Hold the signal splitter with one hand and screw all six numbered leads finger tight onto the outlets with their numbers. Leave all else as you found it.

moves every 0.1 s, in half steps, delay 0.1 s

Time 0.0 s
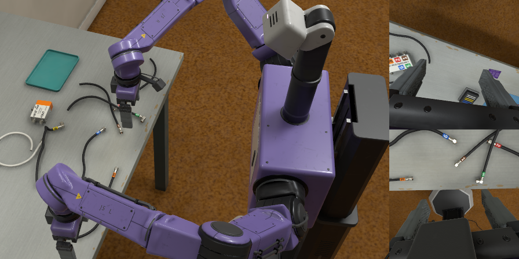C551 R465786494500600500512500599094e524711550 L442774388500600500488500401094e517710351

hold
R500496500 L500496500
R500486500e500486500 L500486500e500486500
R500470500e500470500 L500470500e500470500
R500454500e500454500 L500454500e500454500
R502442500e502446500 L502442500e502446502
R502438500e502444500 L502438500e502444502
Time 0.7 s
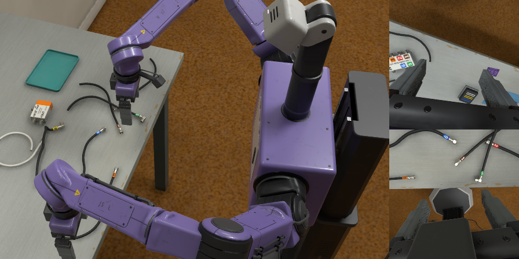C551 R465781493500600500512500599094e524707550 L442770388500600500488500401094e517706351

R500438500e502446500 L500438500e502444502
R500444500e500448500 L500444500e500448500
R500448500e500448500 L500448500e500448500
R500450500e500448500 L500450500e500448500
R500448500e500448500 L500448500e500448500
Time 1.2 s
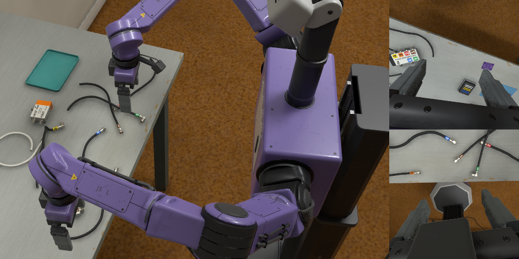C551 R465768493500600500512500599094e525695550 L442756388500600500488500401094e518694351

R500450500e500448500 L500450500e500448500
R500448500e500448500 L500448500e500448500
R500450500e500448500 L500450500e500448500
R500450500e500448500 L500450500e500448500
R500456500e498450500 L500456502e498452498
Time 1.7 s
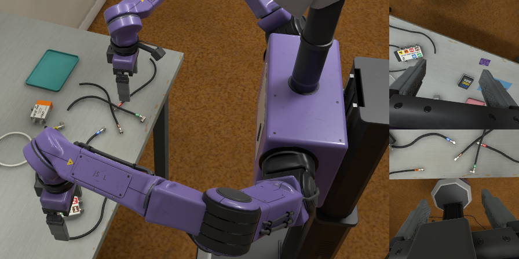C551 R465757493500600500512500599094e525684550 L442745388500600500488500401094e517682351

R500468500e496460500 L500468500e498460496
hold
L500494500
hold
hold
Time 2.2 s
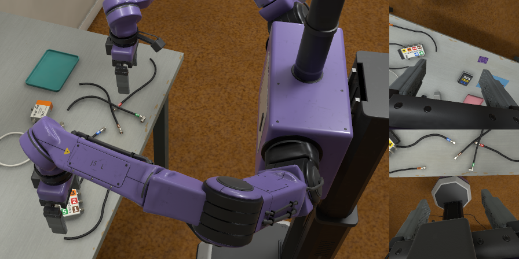C551 R465751493500600500512500599094e524676550 L442739388500600500488500401094e517675351

hold
hold
hold
R498500500500500502500
R490502496500502504500
R480504491498504510500
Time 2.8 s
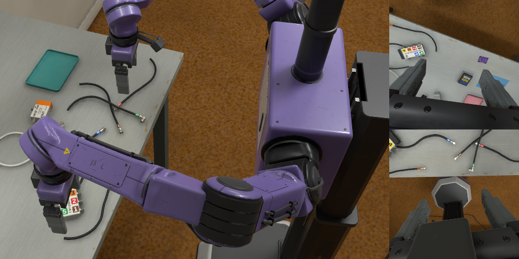C551 R465751493500600500512500599094e524676550 L442739388500600500488500401094e517675351

R467508483497506514500
R455510478497510520500
R443512471495512524500
R434510463491514530500
R424508455486516535500
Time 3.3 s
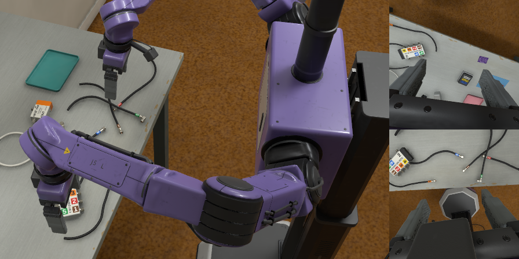C551 R456753489487599498518504598094e522678548 L442739388500600500488500401094e517675351

R418506448482518539500e473524489
R411502442478518539500
R409498438474520541500
R407492434468522541500
R409486432464522542500
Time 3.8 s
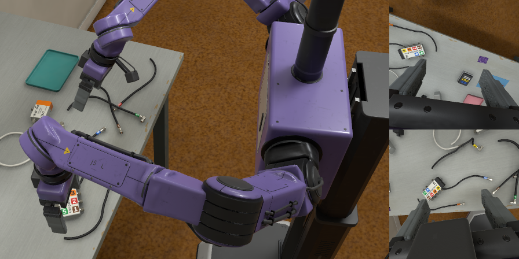C551 R437754477459590488528525593094e516682544 L442739388500600500488500401094e517675351

R411478434460522540500
R415474436456520538500
R419470438454518536500e477522477
R427468437451514532500e479518475
R435468437449510528500e481516473
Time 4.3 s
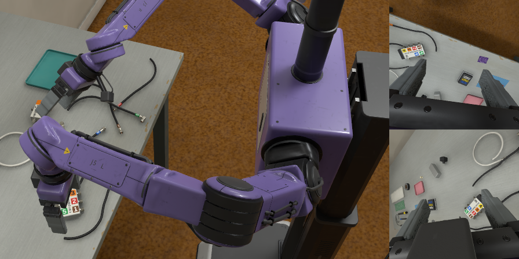C551 R418749463433569472530560575094e510688539 L442739388500600500488500401094e517675351

R447472436449504522500e481518473
R459476434449498514500e483518473
R471482433450492508500e483520473
R485490431452488500500e483522473
R499502430458482492500e483522473
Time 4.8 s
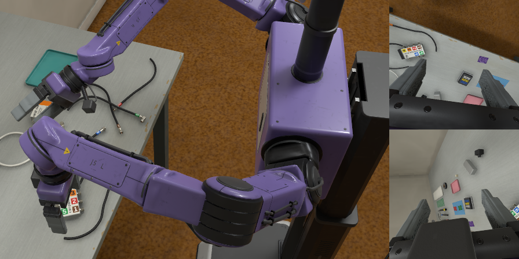C551 R408744448426546451522586546094e506691532 L442739388500600500488500401094e517675351

R511516429461478484500e483524471
R521528433469476475500
R531544443477478467500
R538554452484480463500e487524473
R540564462492482458500e489524474
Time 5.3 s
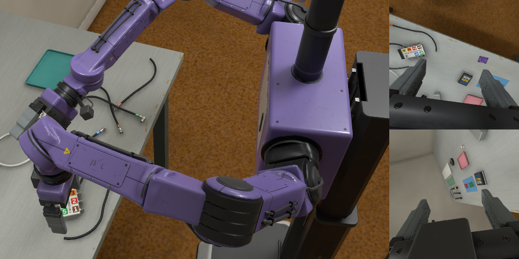C551 R412749434442542430531591528094e502696525 L442739388500600500488500401094e517675351

R541572476500484454500e489524472
R540578488508490452500e491520470
R538582502516496451500e493518472
R535584514522502453500e493518472
R531582525526508455500e495518476
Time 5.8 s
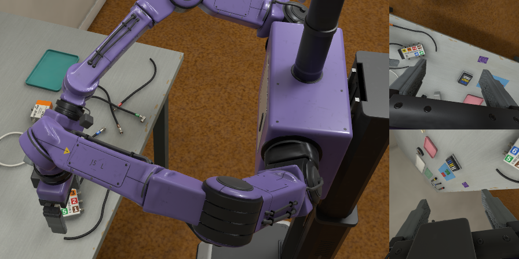C551 R420766430466560428558574535094e500701519 L442739388500600500488500401094e517675351

R525578533530512459500e497516474
R520572541532516465500e495514472
R514566547535520468500e497514476
R510560550533524473500e497514478
R506552552533524479500e497512480
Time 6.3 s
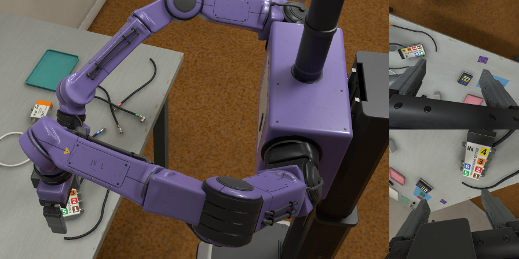C551 R425782438480583447579545541094e499704514 L442739388500600500488500401094e517675351

R502542552531524483500e499510482
R500534550529524487500e497510484
R498528546528522491500e499510488
R498522538524520493500e499508486
R496516534520518495500e499506486
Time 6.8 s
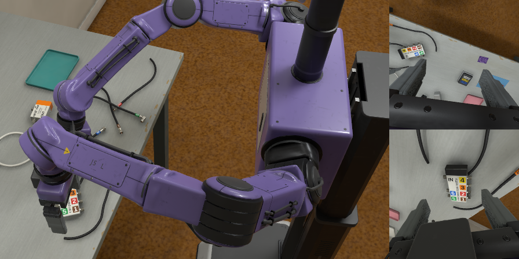C551 R425791449483594470590527534094e498707510 L442739388500600500488500401094e517675351

R495512528516514497500e502504492
R497508520512510499500
R499506512508506500500
hold
hold
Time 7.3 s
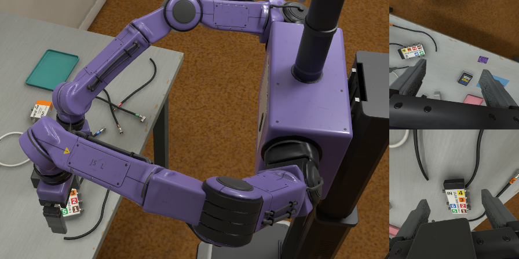C551 R424793454482597482593522528094e498708508 L442739388500600500488500401094e517675351

hold
R498516498500500500469
R494534494
R492556490
R487566489
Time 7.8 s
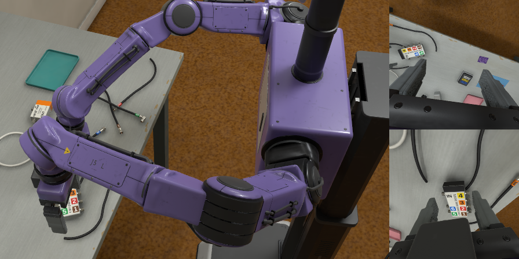C551 R424798453483597482593522528063e498712506 L442739388500600500488500401094e517675351

R489564488
R490554490
R492540492
R496530494
hold
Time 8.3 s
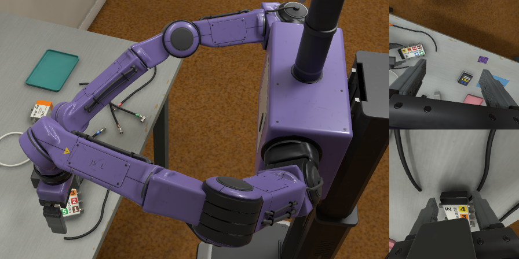C551 R422809451483597482593522528063e498723501 L442739388500600500488500401094e517675351

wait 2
R500500500
hold
R500500500500500500460 L502500502502500500460
R500500500500500500460 L505502516510498502460
R500500500500500500460 L508502534522496503460
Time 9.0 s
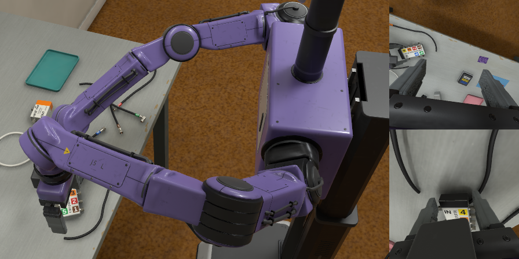C551 R422810451482597482593522528052e499725500 L442739388500600500488500401090e517675351

R498502500500500500490 L515506565544490506486
R498504500500500500490 L520508593564488509500
R498498500500500500490 L525506615581484510500e529572421
R498486500 L528502625589484510500
R498466500 L530498629592484508500
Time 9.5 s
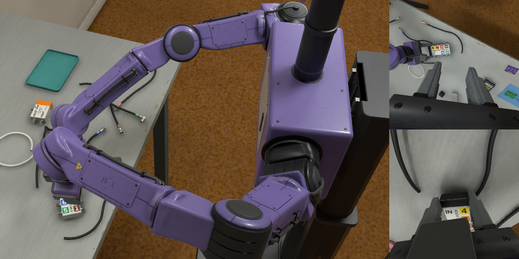C551 R422809451483597482593522528050e499725500 L446740403494594534494533406044e521682342

R500444502 L532498629594486506500
R504414508500502498500e497434528 L534494627596488504500
R511392514500502496500e500422534 L535490623596490502500
R517376521498502494500e504412544 L533488611592492502500
R523370529498504490500e512410548 L531490601586492500500e478588493
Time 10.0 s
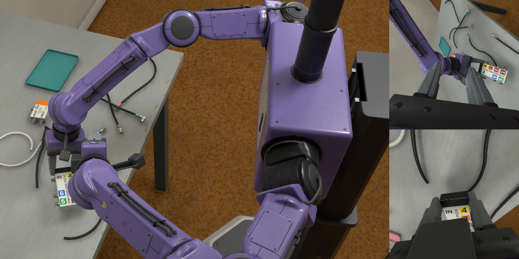C551 R422796452483597482594522527049e498714504 L453740431485550585499586449044e523702330

R530366537497504488500e516412551 L524492579572492499500e472574503
R534360541497504486500 L517496561556494500500
R540358548497506484500 L510498538536496500500
R544360554497506484500 L507500518520498501500
R551368564497506484500e539428564
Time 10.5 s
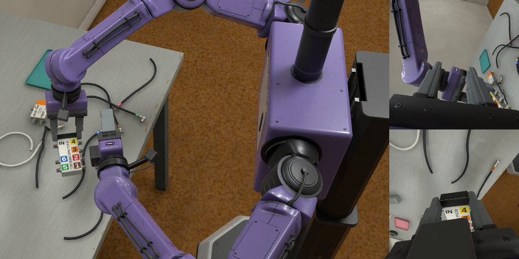C551 R428767460490598481596515524049e502694515 L457738449481504598500600496044e518717330

R557376574497504484500e545434572 L502498502
R566392585497504486500e552440582
R572412595497504486500
R574438581497504488500
R569462557498504490500
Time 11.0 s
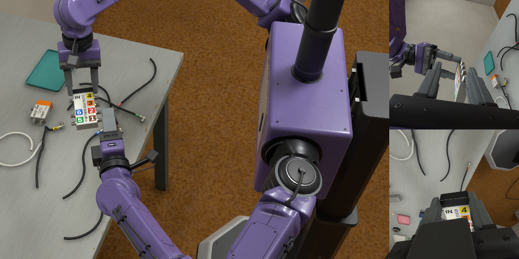C551 R440742476498598480598506521049e513679531 L457738449481500598500600500044e517719330

R551482522
R534494494
R515498483
R507500488500500498500
R502498496
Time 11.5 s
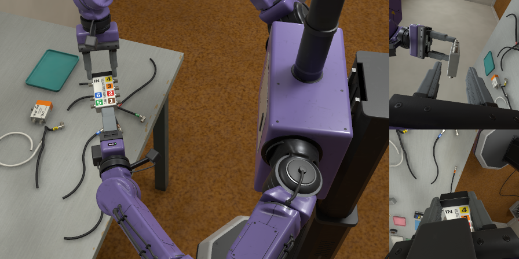C551 R451738482502598479598502519049e520674538 L458738449481500598500600500044e517719330

hold
hold
R500496502502500504500 L499500514
R500494502504500506500 L495500530
R502494502504500508500 L491500556
